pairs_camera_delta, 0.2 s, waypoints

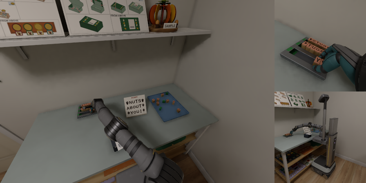R -401 164 835, -41 78 47, -33 -60 73, 15, tips 12 20 104, 12 59 106, 6 37 55. Base. Camera 676, 0 -79 -61

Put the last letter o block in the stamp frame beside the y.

position x=+0 y=-5 z=-4 grip=-1 thumb thumb_x=+0 thumb_y=+0 thumb_z=+0 index index_x=+0 index_y=+0 index_z=+0 middle middle_x=+0 middle_y=+0 middle_z=+0 | base forward=+0 left=+0 turn_left=+0.0
